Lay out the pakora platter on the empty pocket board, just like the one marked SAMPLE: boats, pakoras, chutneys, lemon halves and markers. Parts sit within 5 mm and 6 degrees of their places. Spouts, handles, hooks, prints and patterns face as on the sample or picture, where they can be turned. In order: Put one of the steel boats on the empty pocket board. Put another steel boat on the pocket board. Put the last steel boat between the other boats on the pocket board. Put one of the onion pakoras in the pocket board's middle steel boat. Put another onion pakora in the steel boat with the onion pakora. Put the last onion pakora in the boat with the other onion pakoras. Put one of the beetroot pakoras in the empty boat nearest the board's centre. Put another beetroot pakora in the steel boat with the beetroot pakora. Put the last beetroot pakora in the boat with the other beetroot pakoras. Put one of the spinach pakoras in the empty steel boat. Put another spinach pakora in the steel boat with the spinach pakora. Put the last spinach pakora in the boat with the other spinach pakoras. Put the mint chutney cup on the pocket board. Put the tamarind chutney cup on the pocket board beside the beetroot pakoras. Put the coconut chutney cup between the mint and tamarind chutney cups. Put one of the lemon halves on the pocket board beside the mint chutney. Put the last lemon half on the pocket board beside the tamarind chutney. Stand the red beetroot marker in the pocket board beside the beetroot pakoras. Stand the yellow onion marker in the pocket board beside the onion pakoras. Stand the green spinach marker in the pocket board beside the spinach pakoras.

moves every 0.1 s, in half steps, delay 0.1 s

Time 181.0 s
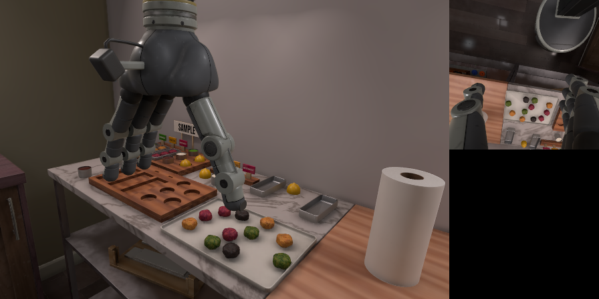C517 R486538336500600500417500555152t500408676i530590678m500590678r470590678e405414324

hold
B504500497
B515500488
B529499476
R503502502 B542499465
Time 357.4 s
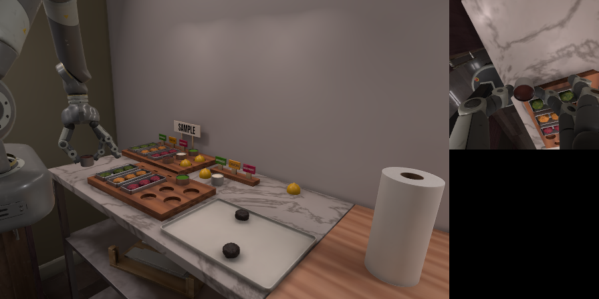C517 R390579482509599490588497547036t500469675i530594676m500528677r470594677e405445422

R588486437500518500500
R588496435499520502500
R588498435498520499500
R590500436498520499500
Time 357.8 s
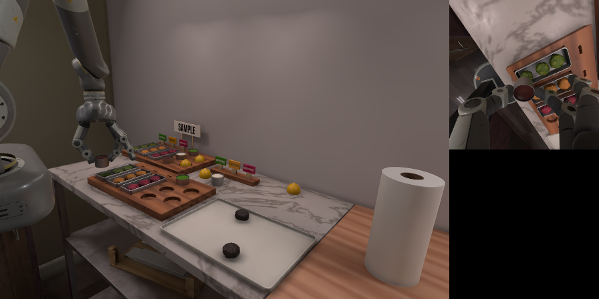C517 R409576468506599489594498533036t500469675i530594676m500528677r470594677e410437408

R590500437500520500500
R590498436498520499500
R588498435498520499500
R588500435498520499500
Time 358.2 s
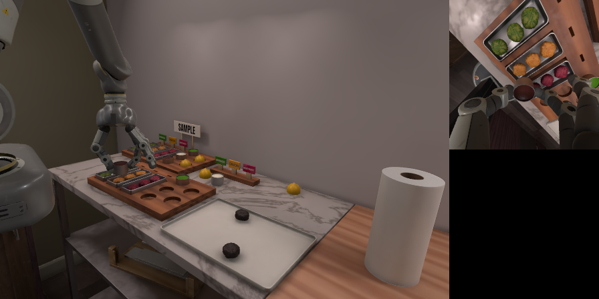C517 R429576454504599488598498519036t500469675i530594676m500528677r470594677e414434399

R590504437499520497500
R584514440498518499500
R567524452498514499500
R541534470499510497500
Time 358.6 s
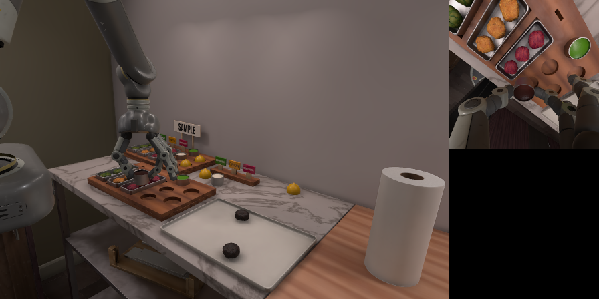C517 R449580440502599486600499503036t500469675i530594676m500528677r470594677e420433394

R518530485
hold
R500500500500500500500
hold
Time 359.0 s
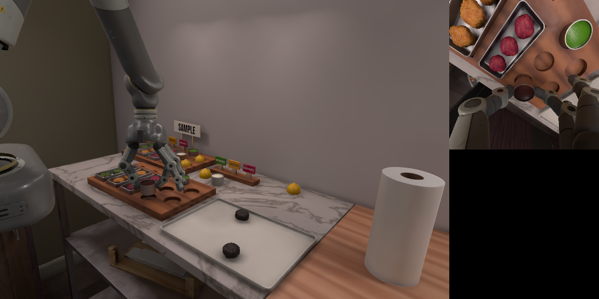C517 R451584438502599486600498501036t500469675i530594676m500528677r470594677e423435396

hold
hold
hold
R499506502490500498500
R499514504481500499500e519522539
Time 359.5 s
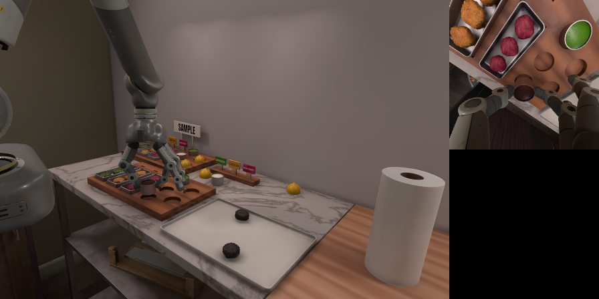C517 R451584438503599483600497501036t500469675i530594676m500528677r470594677e423435398

R498516506481500499500
R501512503487500500500
R499506504
R498504506502500501500
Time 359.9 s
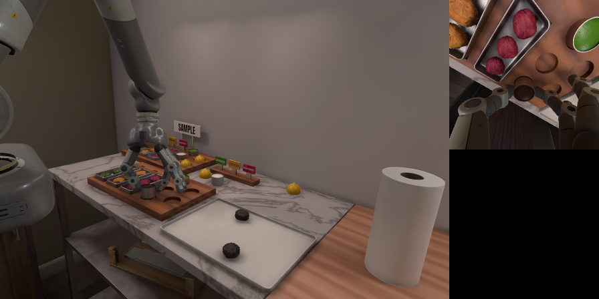C517 R451587438503596474600498501036t500469675i530594676m500528677r470594677e426439404

R501506503511500500500
R500508494517500500500
R500506494517500500500
R500504494513500500500
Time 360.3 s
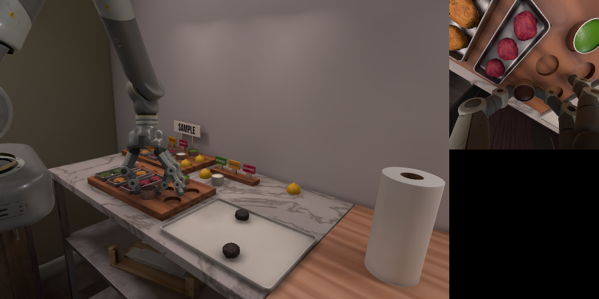C517 R451589438503598482600497501036t500469675i530594676m500528677r470594677e426438402

R500502496508500501500
hold
hold
hold
